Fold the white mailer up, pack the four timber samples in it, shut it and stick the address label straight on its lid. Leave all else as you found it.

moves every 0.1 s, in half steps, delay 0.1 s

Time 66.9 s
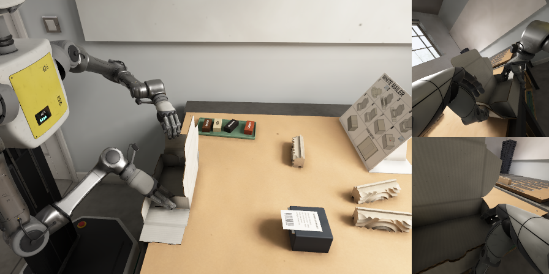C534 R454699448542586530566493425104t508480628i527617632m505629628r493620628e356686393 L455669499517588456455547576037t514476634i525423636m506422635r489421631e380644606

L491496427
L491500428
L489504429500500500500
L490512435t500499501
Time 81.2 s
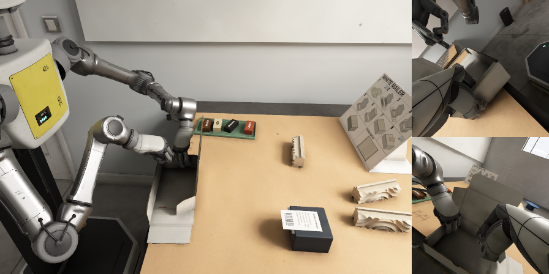C534 R455663455512596527599486506000t523552589i518556636m506547583r489543576e390670376 L470696489512599495525502597003t517457632i523437634m506440634r489443630e418645582

R500500502t500497498i500496499m500500498 Lt504468484
R498506516500500496500 Lt504468484
R494514539499500490500i500499500 Lt504468484
R490524561501500484500 Lt504468484
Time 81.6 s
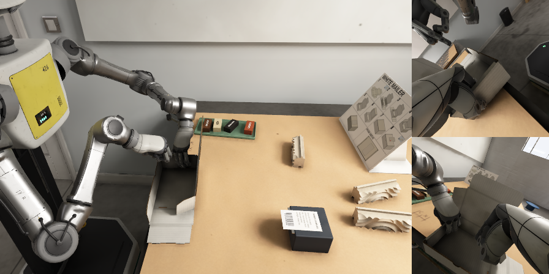C534 R454664458514595526599484506000t523548587i519551634m506547580r489544571e390671379 L470696489512599495525502597003t517457632i523437634m506440634r489443630e418645582

R487530578500500480500e484524548 Lt504468484
R486536588500500478500e485524552 Lt504468484
R488536589500498478500e485522552 Lt504468484
R493538577501494484500e488516541 Lt504468484
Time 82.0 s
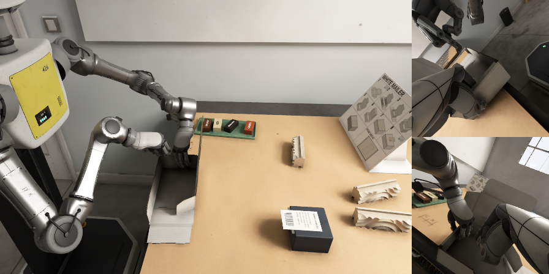C534 R453671474527593526595470506000t523548587i519551634m506547580r489544571e387676390 L470696489512599495525502597003t517457632i523437634m506440635r489443630e418645582

R498538560501492490500e492508525 Lt504468484
R502536540502490496500 Lt504468484
R503532528502490500500 Lt504468484
R501526514 Lt504468484
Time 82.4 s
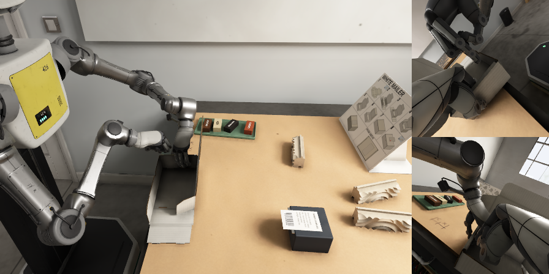C534 R453678486532591527593464512000t523548587i519551634m506547580r489544571e386677393 L470696489512599495525502597003t518457632i523437634m506440635r489443630e418645582

R501518506 Lt504468484
R500516500 Lt504468484
R500516498 Lt504468484
R502518498 Lt504468484
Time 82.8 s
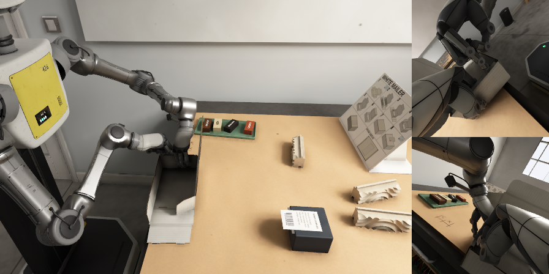C534 R452682488531591528592464513000t523548587i519551634m506547580r489544571e384678393 L470696489512599495525502597003t518457632i523437634m506440635r489442630e418645582

R504522498 Lt504468484
R504522498 Lt504468484
R504522498498500502500i500501500 Lt504468484
Lt504469484
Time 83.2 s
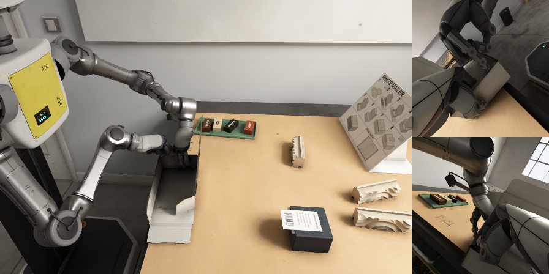C534 R452682488532590529592463513000t523548586i519551634m506547580r489544571e384678393 L470696489512599495525502597003t518457632i523436635m506439635r489442630e418645581

Ri499503501 Lt504469484
R502518500i500501500 Lt504469484
R501502494i500502501m501501501 Lt504469484
R502480484i499503501e515492489 Lt504469484
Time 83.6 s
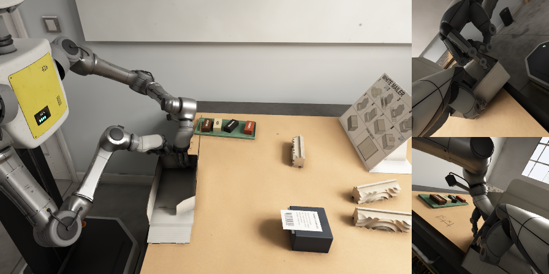C534 R452682488532590529592463513000t523548587i519551634m507547580r489544571e384678393 L470696489512599495525502597003t518457632i523436635m506439635r489442630e418645582

R503454468498500504500i499503501e524484478 L496520502t504469484
R503438449501498508500i500501500e527480469 Lt504469484
R509446425501498514500i500499500m499499500e521476450 Lt504469484
R517460406502500518500i500499500e518470430 Lt504469484
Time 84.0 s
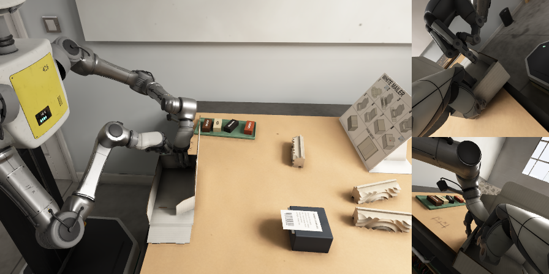C534 R453673480528591529594467514000t523548586i519553635m507548581r489544571e388674386 L470696489512599495525502597003t518457632i523436635m506439635r489442630e418645582

R520470394502500522500i500499500e512462416 Lt504469484
R522476391500500522500e508456413 Lt504469484
R518482390498504520500e500456416 Lt504469484
R514488390498508518500 Lt504469484
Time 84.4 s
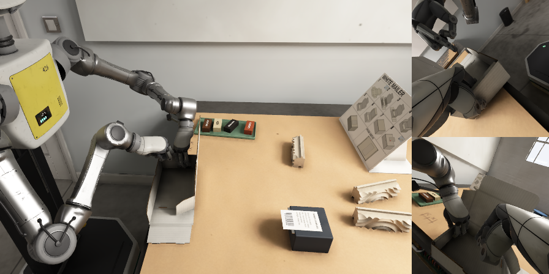C534 R457667458514594530597481513000t523548586i519552635m506547581r489544571e389666368 L470696489512599495525502597003t518457632i523436635m506439635r489442630e418645582

R510496391495510514500 Lt504469484
R508502391493512513500 Lt504469484
R506506391493514511500 Lt504469484
R504506391491514511500 Lt504469484
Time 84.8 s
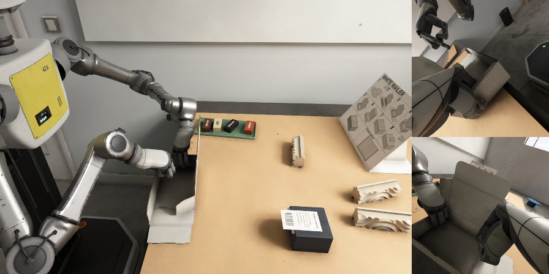C534 R458667434506596527600492506000t523548586i519552635m506547581r489544571e382659353 L470696489512599495525502597003t518457632i523436635m506439635r489442630e418645582

R512510396489512511500e474458440 Lt504469484
R523518407489510511500e486458453 Lt504469484
R538528430489508511500 Lt504469484
R548534455487504511500 Lt504469484
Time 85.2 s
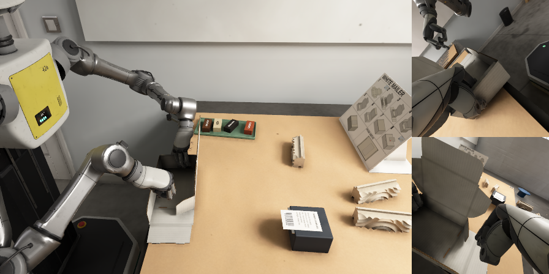C534 R461670413500598520600500498000t523548586i519552635m506547581r489544571e379652343 L470696489512599495525502597003t518457632i523436635m506439635r489442630e418645582

R556538475487500511500 Lt504469484
R557540483487500511500 Lt504469484
R555540485487500509500 Lt504469484
R555540485487500509500 Lt504469484
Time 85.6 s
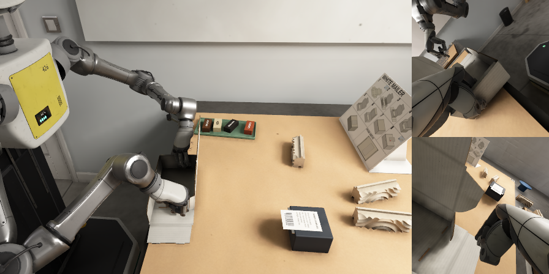C534 R473679407491599511600509497000t523548586i519552635m506547581r489544571e388649346 L470696489512599495525502597003t518457632i523436635m506439635r489442630e418645582

R555540487487498509500 Lt504469484
R555540487487498509500 Lt504469484
R541540490491500507500 Lt504469484
R524538494494500503500 Lt504469484
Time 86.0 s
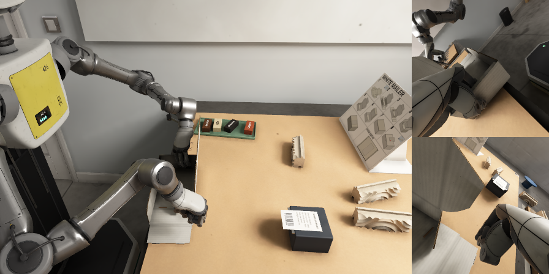C534 R484687403483599503599517497000t523548586i519552635m506547581r489544571e397648351 L470696489512599495525502597003t518457632i523436635m506439635r489442630e417645582

R508538497 Lt504469484
R502534500 Lt504469484
R500534500 Lt504469484
R498532502 Lt504469484
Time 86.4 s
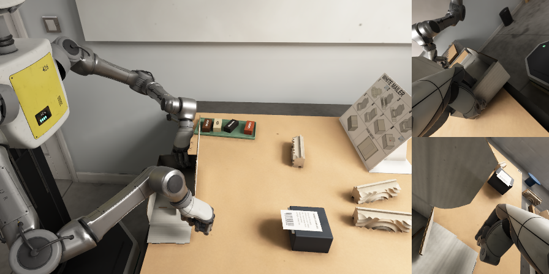C534 R486695403483599501598517497000t523548586i519552635m506547581r489544571e396650353 L470696489512599495525502597003t518457632i523436635m506439635r489442630e417645582

R492524501 Lt504469484
R484510501 Lt504469484
R478502502 Lt504469484
R476500502 Lt504469484
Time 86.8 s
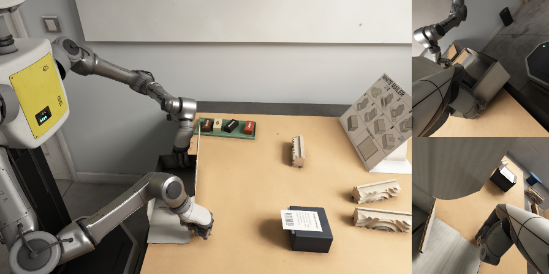C534 R484699403483599501599517497000t523548586i519552635m506547581r489544571e393652353 L470696489512599495525502597003t518457632i523436635m506439635r489442630e417645582

R476500502 Lt504469484
R476502500 Lt504469484
R476500500 Lt504469484
R478502500e491498489 Lt504469484
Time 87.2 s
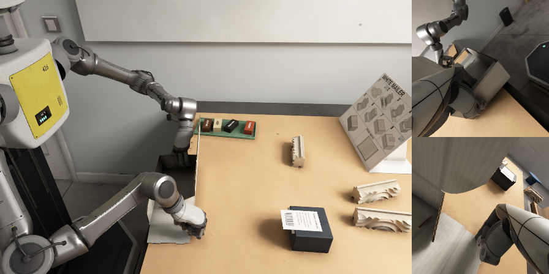C534 R479699403484599501599516497000t523548586i518552635m506547581r489544571e390653351 L470696489512599495525502597003t518457632i523436635m506439635r489442630e417645582

R486496501502500500500 Lt504469484
R494488503506500497500 Lt504469484
R482478504515500493500i500497499 Lt504469484
R462472506523502490500 Lt504469484
